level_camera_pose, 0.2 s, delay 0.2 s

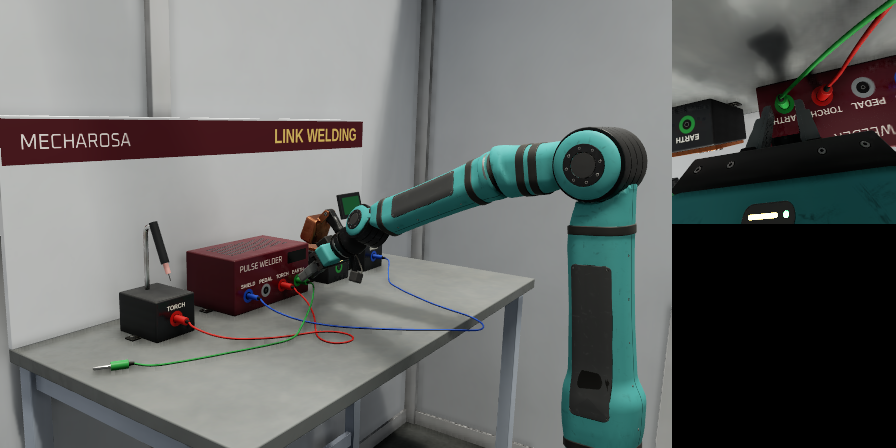R -60 391 1508, -63 64 45, -58 0 -81, 31. Base. Camera 452, 0 17 99, 100 -2 0
R485598627437564545442500419031 B500500500

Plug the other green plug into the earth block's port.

R478592608437563544443500418031
